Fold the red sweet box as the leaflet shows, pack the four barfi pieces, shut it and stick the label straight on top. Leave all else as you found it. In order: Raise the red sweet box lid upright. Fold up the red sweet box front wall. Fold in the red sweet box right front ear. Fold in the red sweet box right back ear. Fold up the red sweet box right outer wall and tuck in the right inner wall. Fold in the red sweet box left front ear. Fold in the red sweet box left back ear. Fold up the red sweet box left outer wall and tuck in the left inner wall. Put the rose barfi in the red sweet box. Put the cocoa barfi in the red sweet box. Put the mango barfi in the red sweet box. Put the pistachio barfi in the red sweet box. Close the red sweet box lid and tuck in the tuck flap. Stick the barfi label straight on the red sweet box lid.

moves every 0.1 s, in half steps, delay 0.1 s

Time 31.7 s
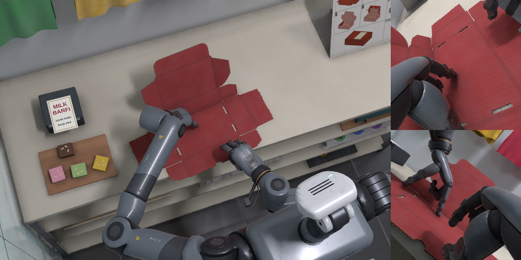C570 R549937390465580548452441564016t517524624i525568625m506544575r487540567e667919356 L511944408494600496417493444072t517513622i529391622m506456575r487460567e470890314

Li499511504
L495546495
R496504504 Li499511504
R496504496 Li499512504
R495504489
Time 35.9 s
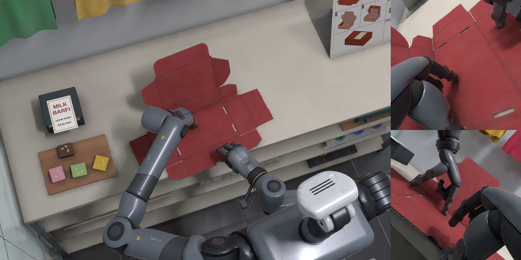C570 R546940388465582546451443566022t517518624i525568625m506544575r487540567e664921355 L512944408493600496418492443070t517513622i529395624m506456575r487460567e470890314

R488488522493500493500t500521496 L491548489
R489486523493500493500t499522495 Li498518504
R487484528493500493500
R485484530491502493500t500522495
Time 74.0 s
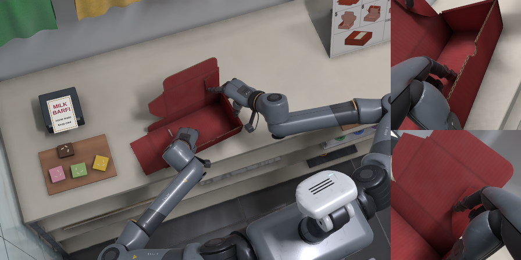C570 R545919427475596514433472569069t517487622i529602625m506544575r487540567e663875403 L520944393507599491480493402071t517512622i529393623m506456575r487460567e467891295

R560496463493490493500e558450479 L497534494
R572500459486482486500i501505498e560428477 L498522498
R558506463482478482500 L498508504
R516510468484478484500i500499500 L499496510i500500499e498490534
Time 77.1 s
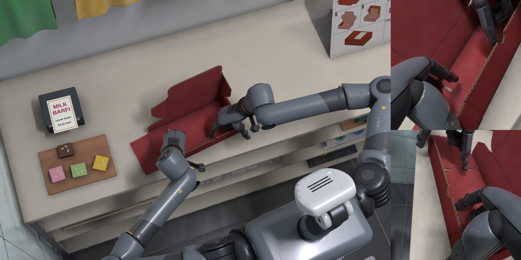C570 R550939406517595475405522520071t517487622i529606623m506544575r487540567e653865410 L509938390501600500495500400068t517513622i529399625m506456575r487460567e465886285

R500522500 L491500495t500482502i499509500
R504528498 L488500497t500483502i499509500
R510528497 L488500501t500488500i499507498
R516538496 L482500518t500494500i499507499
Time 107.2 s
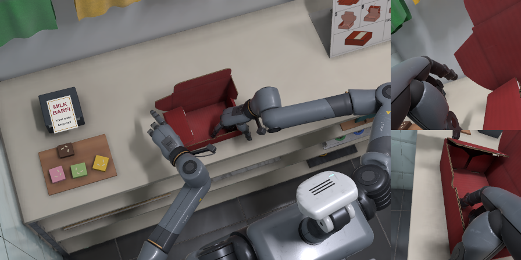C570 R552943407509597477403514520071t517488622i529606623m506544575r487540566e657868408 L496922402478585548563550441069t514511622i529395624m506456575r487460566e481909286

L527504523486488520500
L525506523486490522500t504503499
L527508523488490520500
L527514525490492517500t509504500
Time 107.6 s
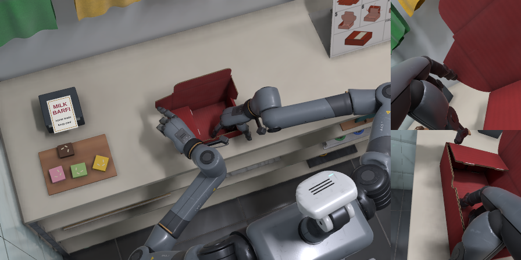C570 R552943407509597477403514520071t517488622i529606623m506544575r487540566e658868408 L501921405462585537560553440069t512511621i529395624m506456575r487460566e486914298

L527522527490494515500t513506500e520506550
L527534525491494513500e519506542
R516546496 L523546527493494511500e524508533
L517550524497494506500t523510499
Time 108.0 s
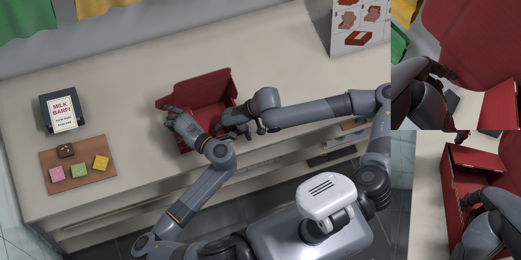C570 R552943407509597477403514521071t517488622i529605623m506544575r487540566e657868408 L505922406449581528554556437065t502507621i529395624m506456575r487460566e489914308

L510546519t529512499
R514546496 Lt532515499
L502538518508496497500t532518498
Lt531519498
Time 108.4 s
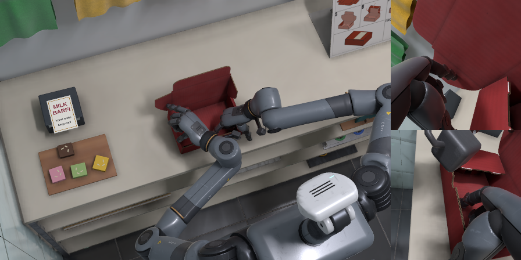C570 R553943407509597477403514521071t517488622i529607623m506544575r487540566e657868408 L507923407446581524552554434060t497502621i529395624m506456575r487460566e491914311

Lt531520497
Lt531520497
R512546497 L502540514t531521496
Lt531521496i500499499
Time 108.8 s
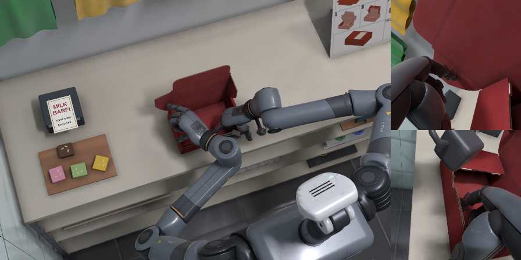C570 R553943407509597477403514521072t517488622i529607623m506544575r487540566e657868408 L507923408446581523552554434061t496504621i529395624m506456575r487460566e491914312

Lt531522496
Lt531523495i500498499
Lt531524495
Lt531525494
Lt531526494
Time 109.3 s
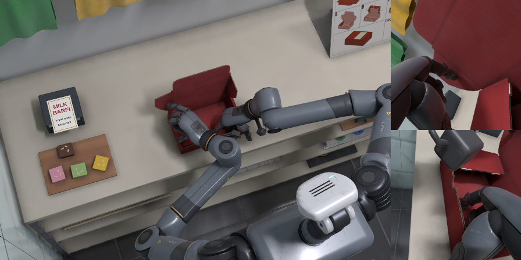C570 R553943407509597477403514521071t517488622i529607623m506544575r487540566e657868408 L507923408446581523552554434062t496505620i529395623m506456575r487460566e491914311

Li500499499
L504540514t531527493i500501500
Li500502500
Lt531527492i500503501
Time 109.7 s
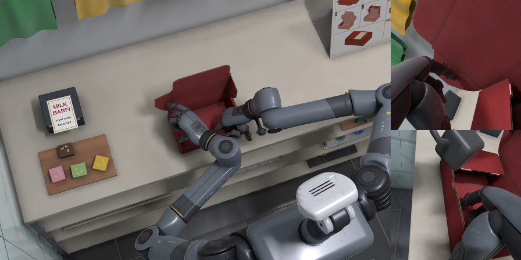C570 R553943407509597477403514521071t517488622i529607623m506544575r487540566e657868408 L507923408446581523552554434063t496506620i529396623m506456575r487460566e491914311

Lt530528492i499504501
Li499505502
Li499505502
Lt530528491i500500501
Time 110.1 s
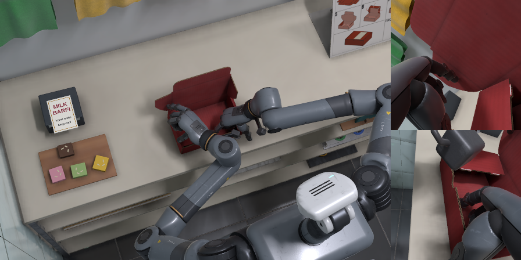C570 R553943407509597477403514521071t517488622i529607623m506544575r487540566e657868408 L507923408446581524552554434061t496506620i528401625m506456575r487460566e491914311

Lt530529491i500494499
Li501493498
Li501492498
Li500493498
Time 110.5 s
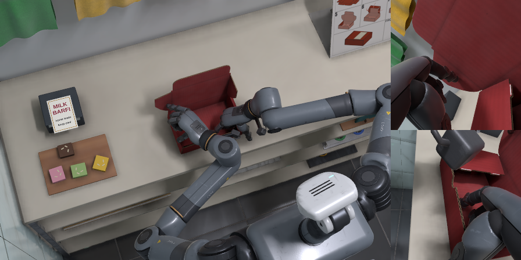C570 R553943407509597477403514521071t517488622i529607623m506544575r487540566e657868408 L507923408446581524552554434062t496506620i529399625m506456575r487460566e491914311

hold
Li500494498
hold
hold
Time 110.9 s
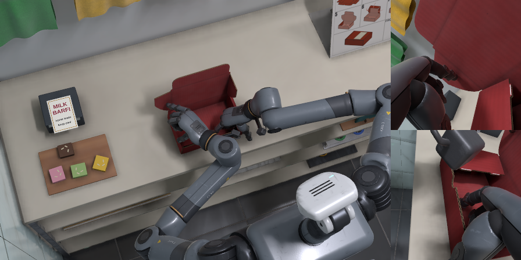C570 R553943407509597477403514521071t517488622i529607623m506544575r487540566e657868408 L507923408446581524552554434064t496506620i529395624m506456575r487460566e491914311

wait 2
Lt530528492
L499536506511496495500t525504502i500503501
L483522490513498490500t522492504i499510502
L469512479516504486500t520490503i499512501
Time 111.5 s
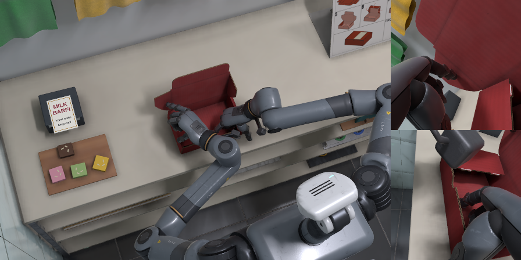C570 R553943407509597477403514521071t517488622i529607623m506544575r487540566e657868408 L507923408446581524552554434063t497506620i529394623m506456575r487460566e490914311

L462508482516514486500t515495501i499512500
L466510488514522486500i499511499
L479520494509526487500i499512500
L492524501505530491500t503499498i499507500e463464444
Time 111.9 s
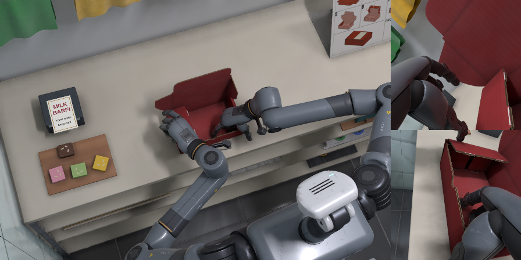C570 R553943407509597476403514521071t517488622i529607623m506544575r487540566e658868408 L501923403458584535550553432046t513496625i528410625m506456575r487460566e483911297

R514546496 L500518504501532494500t501494500i499506501e463458456
L506514503499536494500t502496500i500503500
L506510503500536496500t502496500
L506510503498536496500t501498500
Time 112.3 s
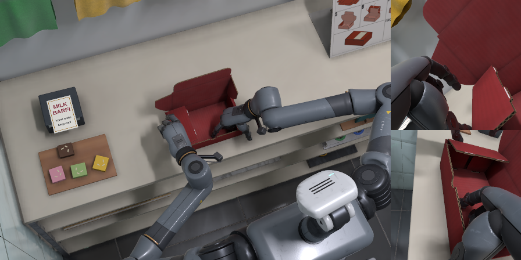C570 R553943407509597476403514520071t517488622i529607623m506544575r487540566e658868408 L502925403473585545535552422036t516491624i527419625m506456575r487460566e475902286

L506510503498536496500t501498500i500505500
L506510503498538496500t502483498i499519497m500500497r500500498
L506510503498538496500t501500500i500499500m500499500r500500501
L504508502498536496500r500500501
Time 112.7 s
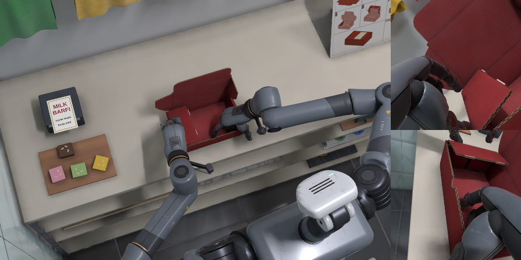C570 R552943407509597476403514520071t517488622i529606623m506544575r487540566e657868408 L504926402486586549516551415031t516487623i526422625m506456575r487460566e469893280

L502508502496536496500t500509501m500500501
L502510502496536496500t500506500
L502508502498536496500t501504500
L502506504498538496500
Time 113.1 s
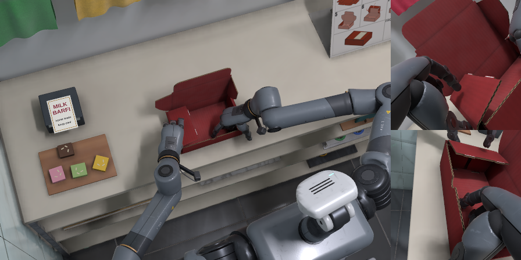C570 R552943407509597476403514520071t517488622i529606623m506544575r487540566e657868408 L507927402503587549490549413033t516488624i527420625m506456575r487460567e465884278

L502506504496538496500
L502506504496536496500t501500500
L502504504496536496500t501499500
L504504504496534496500t501498500
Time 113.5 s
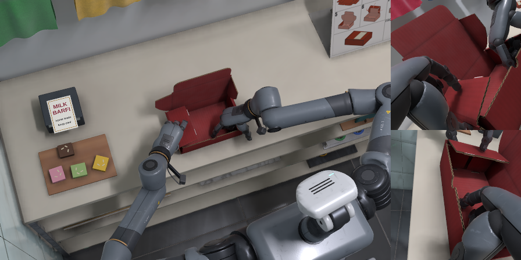C570 R552943407509597476403514520071t517488622i529606623m506544575r487540566e657868408 L509928401517588544467548419036t516491623i527420625m506456575r487460567e462874281

L505506505494526499500
L505506505492520503500t501497501
L505506505491518505500t501497501
L507508507489518507500
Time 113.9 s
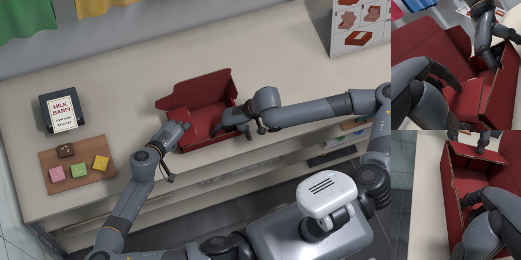C570 R552943407509597476403514520071t517488622i529606623m506544575r487540566e657868408 L511928401526589537450545426035t517489623i527420625m506456575r487460567e459865289

L507510509483520512500t501497500e496456553
L507510509478520519500
L505512509476518521500
L505510507476518521500
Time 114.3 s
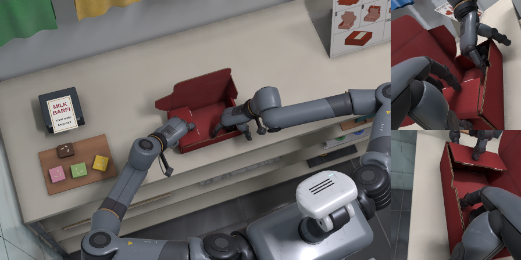C570 R552943407509597477403514520071t517488622i529606623m506544575r487540566e658868408 L513930400521595523436531430032t517487624i527419625m506456575r487460567e458856300

L505512505476520521500i500501500
L501510506480516518500
L499506506489508509500
Lt500500499
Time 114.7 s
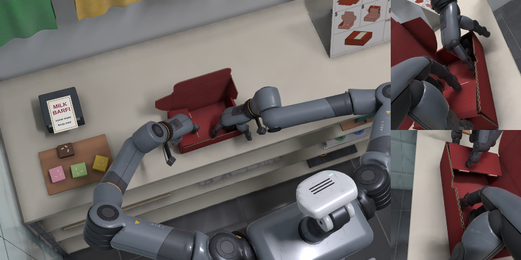C570 R552943407509597476403514520071t517488622i529606623m506544575r487540566e658868408 L514932400508600505423509437032t517486624i527420625m506456575r487460567e461845313

L496504504t500500499
Lt500501499
hold
hold
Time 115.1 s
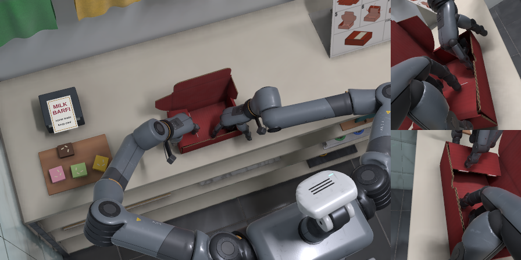C570 R552943407509597476403514520071t517488622i529606623m506544575r487540566e658868408 L514932400507600504423508437032t517487623i527420625m506456575r487460567e461844314

Lt500500501
hold
Li500500501
L496506504500502498500t500495500i500504500
L494512501505508491500i500505500
L490516497509514487500t500501500i500505500
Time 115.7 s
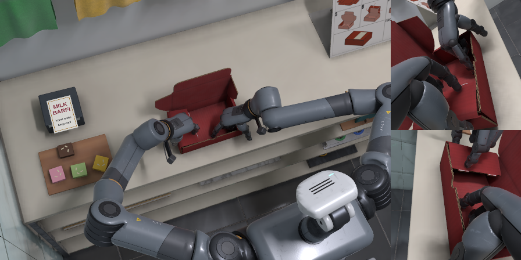C570 R552943407509597476403514520071t517488622i529606623m506544575r487540566e658868408 L514932400507600504422508437033t517488624i527420625m506456575r487460567e461845314

L488516497510514485500i500505500
L490516497510514485500i500505500
L490516497510514485500i500506500
L490516497509512487500t500496499i500504499r500500499
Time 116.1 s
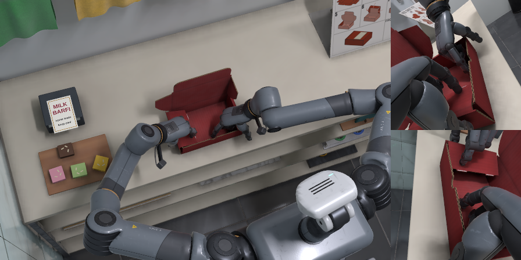C570 R552943407509597476403514520071t517488622i529606623m506544575r487540566e658868408 L513934399519598510418521447030t517488624i526426625m506456575r487460567e460853310

L490518499t500492499i499507498m500500498r500500498
L490520499500502498500m500500497r500500497
L490518499m500500497r500500497
L490518499m500500497r500500497
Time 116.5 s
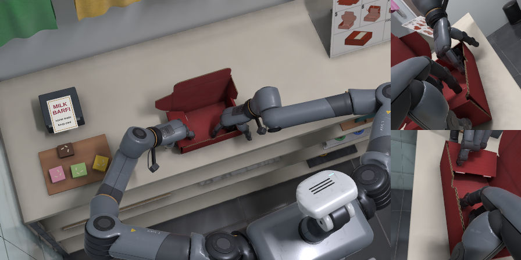C570 R552943407509597476403514520071t517488622i529606623m506544575r487540566e658868408 L513936398525596514417529452024t517482623i526426625m506456573r487459565e459858308

L488520499m500500497r500500497
L488522497m500500497
Lr500499498
hold
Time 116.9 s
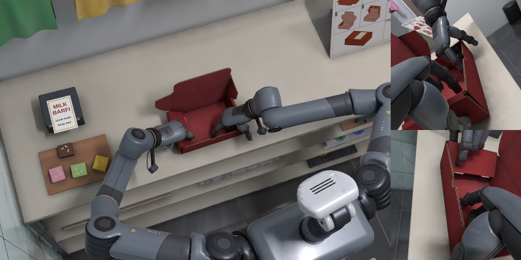C570 R553943407509597476403514520071t517488622i529607623m506544575r487540566e657868408 L512937398525596514417529453023t517480623i526426625m506455568r487459561e459858308

L490518499
hold
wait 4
L490510499
L490504499
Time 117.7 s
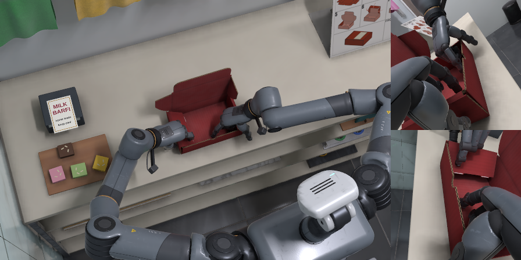C570 R553943407509597476403514520071t517488622i529607623m506544575r487540566e657868408 L512937398525596514417529453023t517480623i526426625m506455567r487458560e459858308

L492496501m500501500
L492492503
L492500503t500498500i499509499
L493512505t500497500
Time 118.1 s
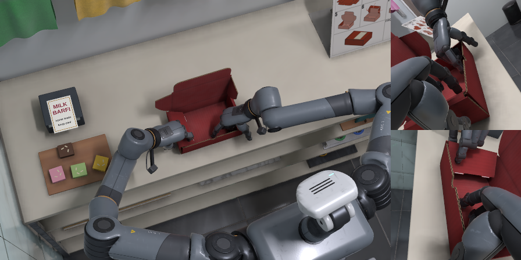C570 R553943407509597476403514520071t517488622i529606623m506544575r487540566e658868408 L511935397525596513417529452022t517480623i526427625m506456568r487458560e459857307

L493518505
L492520503i499508499
L492520503
L495520505t500498500i499508499
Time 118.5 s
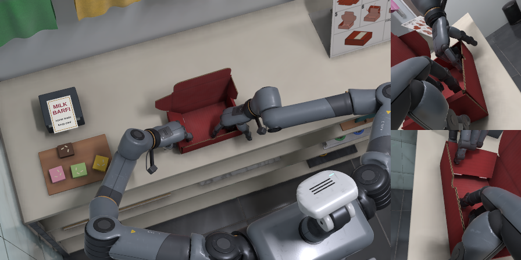C570 R552943407509597476403514520071t517488622i529606623m506544575r487540566e657868408 L511937397525596513417529453018t517478623i526430625m506456568r487458560e459858307

L493522505t500497500i499508499
L492524503t500497500
L490524503t500495499i499508498
Lt500494499i499509498m500501500r500500499
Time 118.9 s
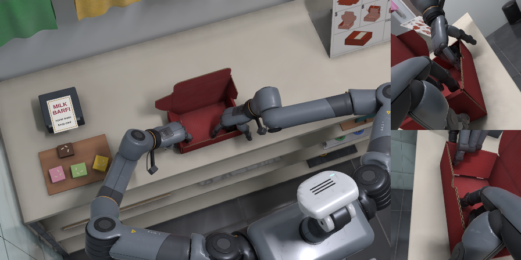C570 R553943407509597476403514520071t517488622i529607623m506544575r487540566e657868408 L512938397525596514417529453014t517475623i525434625m506455566r487458560e459859307

Lt500494499i499509498m500501499r500499498
Lt500494499i499509498r500499497
Lt500493499i499509498m500501499
Lt501493499m500501499
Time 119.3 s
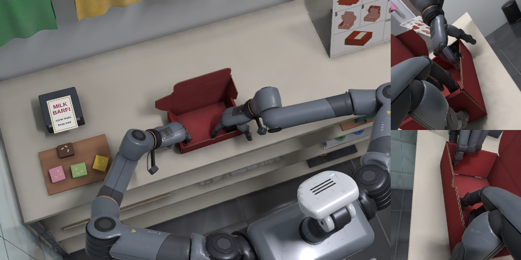C570 R553943407509597476403514520072t517488622i529607623m506544575r487540566e657868408 L512938397525596514416529453009t517472622i525439624m506454565r487458558e459859308

Lt501492499r500500499
Li500508497
Li499509497
Lt501488496i499514495
Lt501485496i498516494m500502501r500500501
Lt501483495i498518493r500500502
Lt502483495i499519493m500502502
Lt502481494i498520492
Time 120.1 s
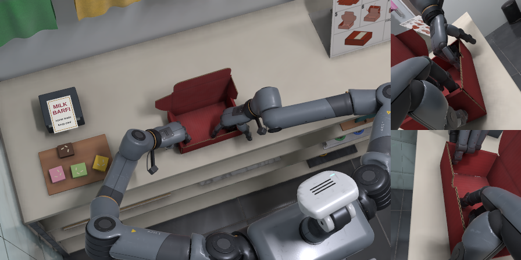C570 R553943407509597477403514520072t517488622i529607623m506544575r487540566e657868408 L512938397525596514416528453005t517470623i525441625m506454565r487458558e459859308

Li498521491
Lt502480493i498522490
L490516503t502479493
L490512503t503478492i498524489m500501501
L490508503
L490504503t503476491i498525487m500501500r500500499
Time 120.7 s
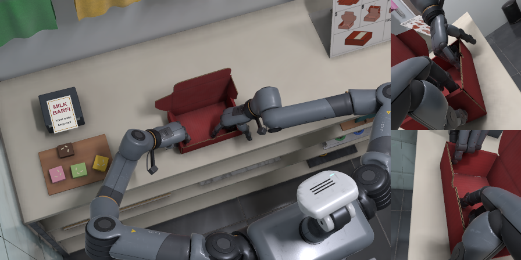C570 R553943407509597476403514520071t517488622i529607623m506544575r487540566e657868408 L512938397525596514417528453005t517469623i525441625m506454565r487458559e459859307

L490500503t503475491i498526487m500501499
L490498503500500498500t503475490i498527486
L491498505t504474489i498528485
hold
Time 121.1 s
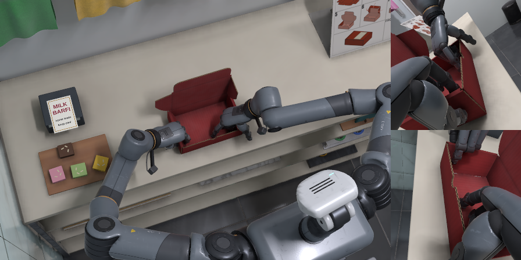C570 R553943407509597476403514520071t517488622i529607623m506544575r487540566e658868408 L512938397526596513417529453004t516468623i525441625m506455565r487458558e459859307

Lt504473488i498529484m500500499r500500499
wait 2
L493500505
L493504505
L493510505
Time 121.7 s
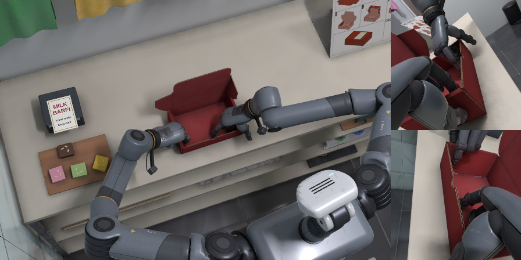C570 R553943407509597476403514520071t517488622i529607623m506544575r487540566e658868408 L512938397526596514417529453003t517468622i525441625m506455564r486458557e459859307

L493514505
L491520505
L491524505
L490530503
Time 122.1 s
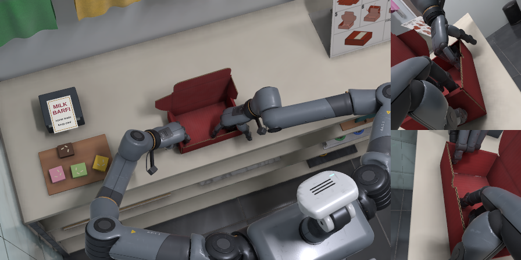C570 R553943407509597477403514520071t517488622i529607623m506544575r487540566e657868408 L512938397526596514417530453004t517468622i525441624m506454563r486458557e459860307

L490536503
L490538503
L490540503
hold
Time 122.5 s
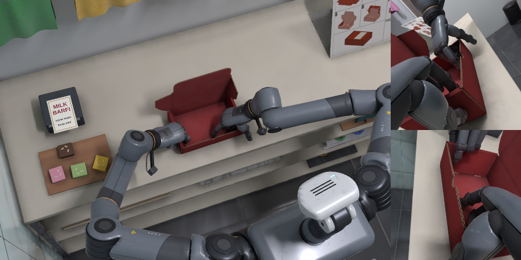C570 R553943407509597477403514521072t517488622i529608623m506544575r487540566e657868408 L512938397526595515417530453004t517468622i525441624m506453562r486458557e459860307

hold
hold
Rr500501501
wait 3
L490528503t504468486i497533481
Rr500499499 L490518503498500498500t505465484i497536478
L490508503t505465483i497536477
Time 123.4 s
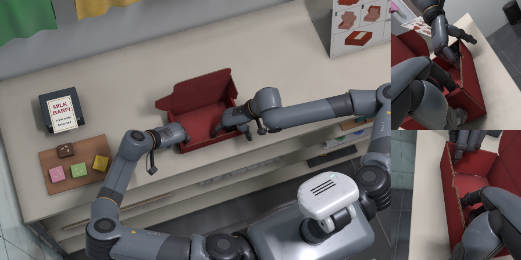C570 R553943407509597477403514521072t517488622i529608623m506544575r487541567e657868408 L512938397526596515417530453004t517468622i525442624m506454563r486458557e459860307

L490498503500500496500
L493488505m500501500
L493480505502500496500
L493480505t506462481i497536477
